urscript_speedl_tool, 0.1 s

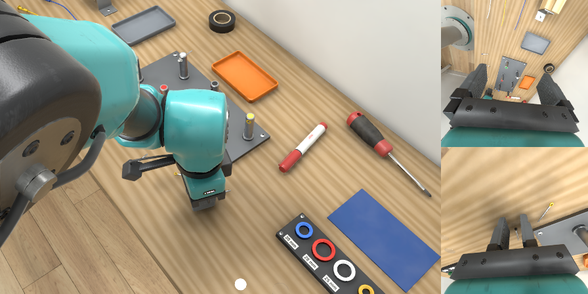R -19 628 363, 0 100 0, -33 0 94, 24. L -240 349 739, -1 100 0, 68 0 74, 94. Camera 645, 2 81 59, 100 -2 0

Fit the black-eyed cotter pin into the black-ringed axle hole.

speedl(in_tool([-0.001, -0.001, 0.023, 0.00, 0.00, 0.00]), a=5) # right
rq_move(191) # right
speedl(in_tool([0.000, 0.000, 0.000, 0.00, 0.00, 0.00]), a=5) # left
rq_move(0) # left
